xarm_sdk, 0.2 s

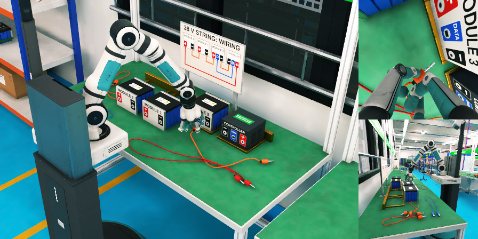R 527 -152 68, 26 4 -97, 24 -97 2, 21, tips 0 -6 142, -20 7 93, 10 22 147, -12 23 149, -26 -8 108. Base. Camera -927 -1485 1394, 60 59 -54, 70 -71 1
arm.set_servo_cartesian([527.3, -151.6, 67.5, 178.6, -15.0, 14.5])
arm.set_gripper_position(116)
arm.move_thumb(0.0, -5.7, 141.8)
arm.move_index(-20.2, 6.5, 92.8)
arm.move_middle(10.4, 22.3, 147.3)
arm.move_ring(-11.8, 23.1, 148.8)
arm.move_little(-25.6, -8.1, 108.4)
base.move(0.0, 0.0, 0.0)

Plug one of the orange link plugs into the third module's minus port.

arm.set_servo_cartesian([541.6, -149.6, 68.9, 180.2, -16.3, 1.6])
arm.set_gripper_position(35)
arm.move_thumb(0.0, 16.6, 122.4)
arm.move_index(-20.3, 6.6, 92.8)
arm.move_middle(2.3, 3.3, 136.9)
arm.move_ring(-3.1, 3.5, 138.1)
arm.move_little(-26.3, -8.1, 108.7)
base.move(0.0, 0.1, 0.0)
